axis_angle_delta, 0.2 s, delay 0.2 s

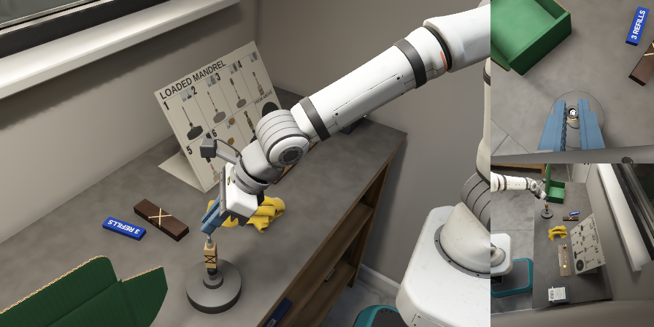R 510 403 212, 45 33 -83, 58 -81 0, 12. Camera 190 775 752, 42 -65 -63, -84 -54 0

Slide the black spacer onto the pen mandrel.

position: 0.0 0.1 -1.2; gripper: 0.0
